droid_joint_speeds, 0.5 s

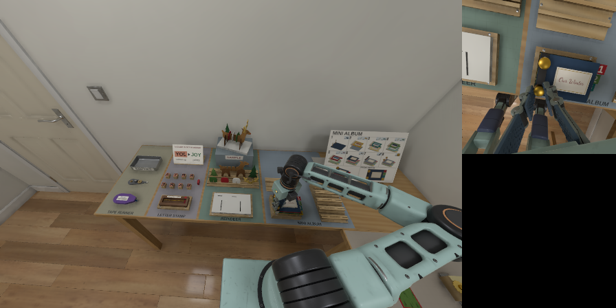R joints 77 90 81 134 84 -84 33, 359 -71 89, -1 0 -100, 41 -91 0, 20. Torso joints 442. Base. Camera 1 139 781, 71 3 -71, 5 -100 0

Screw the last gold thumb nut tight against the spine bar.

[0.03, 0.14, 0.06, 0.00, -0.05, -0.13, 2.07, 0.92, -0.001, 0.000, 0.000, 0.000]
